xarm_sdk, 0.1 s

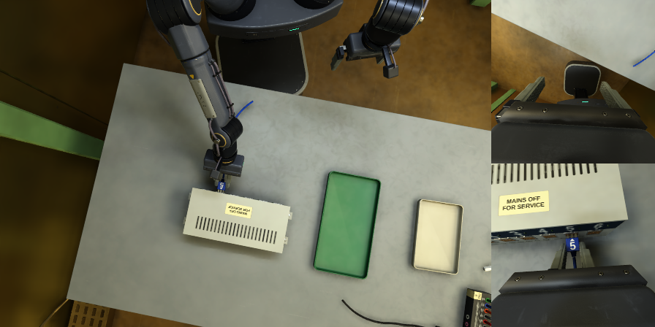R 670 -255 49, 54 -19 -82, -33 -94 0, 24. L 421 151 252, 0 0 -100, 0 -100 0, 110. Base. Camera 726 -181 1046, -11 1 -99, 14 99 -1
right.set_servo_cartesian([669.5, -254.5, 48.5, 179.9, -34.9, -19.4])
right.set_gripper_position(186)
left.set_servo_cartesian([420.8, 150.6, 252.1, -179.9, 0.2, 0.0])
left.set_gripper_position(850)
base.move(0.0, 0.0, 0.0)

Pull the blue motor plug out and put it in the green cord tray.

right.set_servo_cartesian([647.6, -248.1, 55.8, 179.6, -34.2, -19.7])
right.set_gripper_position(0)
left.set_servo_cartesian([418.6, 150.9, 253.0, -180.0, 0.0, 0.0])
base.move(-0.6, 0.0, 0.0)
